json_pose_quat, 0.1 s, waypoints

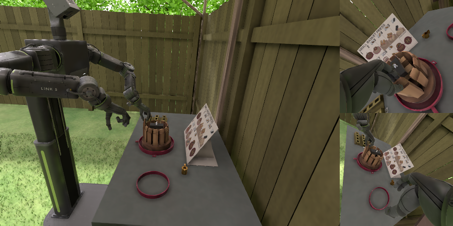R 433 -331 370, 0 1 -100, 76 65 1, 50, tips 13 8 105, 20 70 105, 5 71 105, -8 33 55, -17 32 50. L 477 109 193, 0 0 -100, -100 0 0, 4, tips 13 -31 105, 20 -48 105, 5 -48 105, -8 -35 50, -18 -34 46. Base. Camera 652 -977 715, -1 92 -39, 100 3 5
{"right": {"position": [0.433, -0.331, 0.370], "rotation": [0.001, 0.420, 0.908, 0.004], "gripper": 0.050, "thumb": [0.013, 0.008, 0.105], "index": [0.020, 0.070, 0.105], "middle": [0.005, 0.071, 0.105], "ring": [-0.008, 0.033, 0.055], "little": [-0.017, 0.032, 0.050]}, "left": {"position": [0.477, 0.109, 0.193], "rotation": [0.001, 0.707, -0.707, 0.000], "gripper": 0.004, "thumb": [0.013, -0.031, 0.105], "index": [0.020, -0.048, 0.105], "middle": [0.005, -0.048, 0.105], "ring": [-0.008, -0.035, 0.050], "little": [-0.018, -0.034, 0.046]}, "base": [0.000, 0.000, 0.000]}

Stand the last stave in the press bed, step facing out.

{"right": {"rotation": [0.002, 0.414, 0.910, 0.003], "thumb": [0.012, 0.008, 0.105], "index": [0.020, 0.071, 0.105], "middle": [0.006, 0.071, 0.105], "little": [-0.018, 0.032, 0.049]}, "left": {"position": [0.480, 0.109, 0.191], "rotation": [0.000, 0.704, -0.710, 0.003], "gripper": 0.000, "thumb": [0.014, -0.038, 0.102], "index": [0.019, -0.044, 0.104], "middle": [0.005, -0.044, 0.104], "ring": [-0.008, -0.034, 0.050]}}
